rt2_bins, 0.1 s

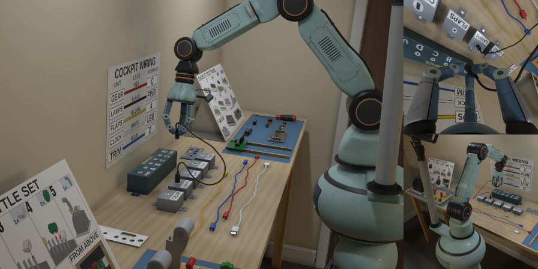R 545 108 190, 0 24 -97, -8 97 24, 16, tips 0 -23 147, 12 4 145, -12 4 145. Base. Camera 95 1558 636, 24 -93 -29, -96 -27 7

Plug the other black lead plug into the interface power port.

0 142 137 127 142 130 127 254 128 128 128 128 128 128 128 128 128 128 128 128
